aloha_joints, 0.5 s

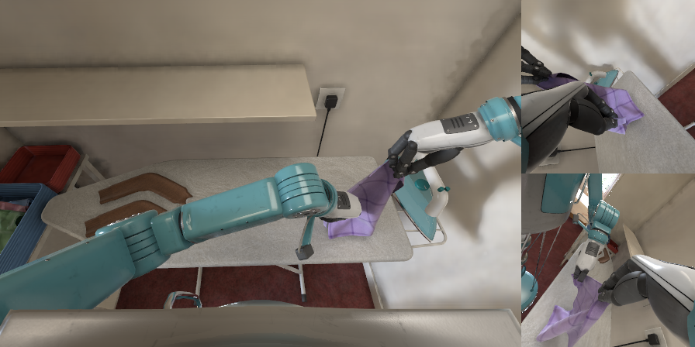R joints 67 81 -70 117 121 -58 -55, 356 -267 1182, 3 14 -99, 19 97 15, 0, tips 15 41 125, 22 49 125, 4 48 126. L joints 40 -2 -71 101 25 -75 -3, 323 -156 1051, 25 4 -97, -16 99 0, 0, tips 15 -41 124, 22 -49 125, 6 -47 126. Torso joints 492. Base. Head 0 54. Camera 95 0 1539, 58 0 -81, 0 -100 0
[0.696, -0.030, -1.244, 1.764, 0.440, -1.301, -0.058, 0.00, 0.015, -0.041, 0.124, 0.022, -0.049, 0.125, 0.006, -0.047, 0.126, 1.178, 1.416, -1.224, 2.035, 2.107, -1.005, -0.968, 0.00, 0.015, 0.041, 0.125, 0.022, 0.049, 0.125, 0.004, 0.048, 0.126, 0.492, 0.000, 0.000, 0.000, -0.001, 0.950]

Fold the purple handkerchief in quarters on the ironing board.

[0.676, -0.031, -1.235, 1.745, 0.439, -1.287, -0.076, 0.00, 0.019, -0.071, 0.109, 0.018, -0.027, 0.113, 0.006, -0.036, 0.119, 1.084, 1.396, -1.144, 2.017, 2.089, -1.014, -0.968, 0.00, 0.019, 0.075, 0.108, 0.018, 0.027, 0.114, 0.005, 0.036, 0.119, 0.543, 0.000, 0.000, 0.000, -0.001, 0.950]
